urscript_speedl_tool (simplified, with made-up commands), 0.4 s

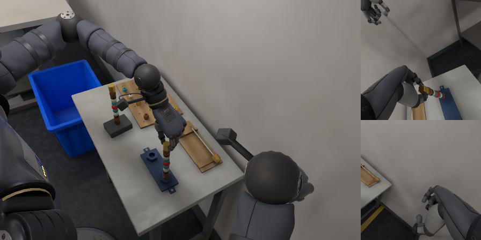R 216 510 266, 0 100 0, 78 0 62, 21, tips 16 22 106, 17 73 107, 6 44 74, -10 40 66, -22 39 59. L 0 673 510, 1 100 3, -69 -2 73, 7, tips 16 -31 124, 16 -62 125, 7 -44 63, -10 -41 57, -22 -41 51. Base. Camera 895, 5 74 67, 100 -6 0

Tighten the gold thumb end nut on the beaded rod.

right: speedl(in_tool([0.000, 0.000, 0.000, 0.00, 0.00, 0.00]), a=5)
right: rq_move(199)
right: set_thumb([0.000, 0.000, 0.000])
right: set_index([0.000, 0.000, 0.000])
right: set_middle([0.000, 0.000, 0.000])
right: set_ring([0.000, 0.000, 0.000])
right: set_little([0.000, 0.000, 0.000])
left: speedl(in_tool([0.002, 0.000, 0.000, 0.01, -0.01, 1.74]), a=5)
left: rq_move(255)
left: set_thumb([0.000, 0.000, 0.000])
left: set_index([0.000, 0.000, 0.000])
left: set_middle([0.000, 0.000, 0.000])
left: set_ring([0.001, -0.004, -0.002])
left: set_little([0.000, 0.000, 0.000])
set_base([0.000, 0.000, 0.000])
